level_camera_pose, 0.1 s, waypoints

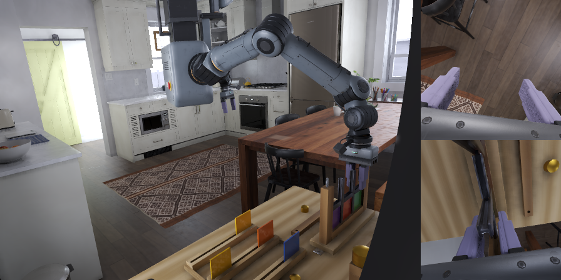R 422 391 803, 0 100 0, -65 0 76, 25. L 105 301 1832, 12 99 -6, -58 2 -81, 94. Base. Camera 520, -2 26 96, 100 8 0
R605598451500600500435500576025 L526575708512599494442502419094 B500500500

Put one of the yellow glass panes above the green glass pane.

R603582451499600500435500576025
